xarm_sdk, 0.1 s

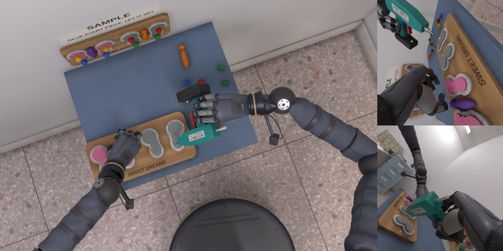R 517 77 932, 14 70 -70, -15 71 69, 22, tips 15 26 125, 22 64 125, 5 63 125, -14 62 122, -28 60 109. L 495 322 821, 55 33 -76, -51 86 0, 14, tips 17 -26 106, 17 -67 108, 6 -43 74, -10 -41 64, -22 -39 58. Base. Camera 318 136 2164, 14 -2 -99, -13 -99 0
right.set_servo_cartesian([516.7, 76.6, 932.2, 135.4, 11.9, -179.4])
right.set_gripper_position(196)
right.move_thumb(15.2, 26.3, 124.5)
right.move_index(21.7, 63.7, 125.1)
right.move_middle(4.7, 63.0, 125.0)
right.move_ring(-13.6, 61.8, 121.7)
right.move_little(-28.4, 60.0, 108.8)
left.set_servo_cartesian([494.7, 321.5, 820.7, 179.8, 40.1, -149.2])
left.set_gripper_position(125)
left.move_thumb(17.1, -26.3, 106.5)
left.move_index(17.2, -67.4, 107.6)
left.move_middle(6.4, -43.4, 74.0)
left.move_ring(-10.3, -40.8, 64.1)
left.move_little(-21.8, -39.2, 57.9)
base.move(0.0, 0.0, 0.0)

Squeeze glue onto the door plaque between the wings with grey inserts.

right.set_servo_cartesian([524.7, 81.8, 927.4, 135.4, 11.9, -180.0])
right.set_gripper_position(61)
right.move_thumb(14.2, 60.1, 111.4)
right.move_index(20.5, 48.2, 119.8)
right.move_middle(4.4, 55.0, 121.4)
right.move_ring(-13.3, 58.6, 120.6)
right.move_little(-28.1, 58.3, 108.4)
left.set_servo_cartesian([502.6, 294.1, 821.5, 180.0, 31.0, -153.1])
left.set_gripper_position(116)
left.move_thumb(17.0, -26.8, 106.3)
left.move_index(17.0, -66.7, 107.5)
left.move_middle(6.5, -43.7, 73.4)
left.move_ring(-10.3, -41.0, 65.3)
left.move_little(-21.1, -39.2, 58.7)
